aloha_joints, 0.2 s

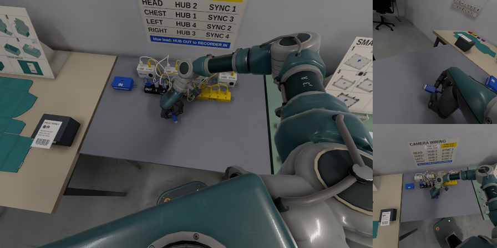R joints 71 39 -107 83 124 -51 -67, 440 -69 34, -27 -2 -96, -7 100 0, 5, tips 18 32 106, 18 60 109, 6 45 62, -10 42 56, -22 42 51. Torso joints 779. Base. Head -18 65. Camera 111 -23 677, 39 -13 -91, -31 -95 0
[1.238, 0.676, -1.867, 1.446, 2.166, -0.897, -1.162, 0.05, 0.018, 0.032, 0.106, 0.018, 0.060, 0.109, 0.006, 0.045, 0.062, -0.010, 0.042, 0.056, -0.022, 0.042, 0.051, 0.779, 0.000, 0.000, 0.000, -0.316, 1.142]

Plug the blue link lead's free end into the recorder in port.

[1.310, 0.692, -1.952, 1.633, 2.026, -0.665, -0.981, 0.00, 0.018, 0.041, 0.102, 0.020, 0.051, 0.103, 0.006, 0.045, 0.062, -0.010, 0.043, 0.056, -0.021, 0.042, 0.051, 0.779, 0.000, 0.000, 0.000, -0.316, 1.142]
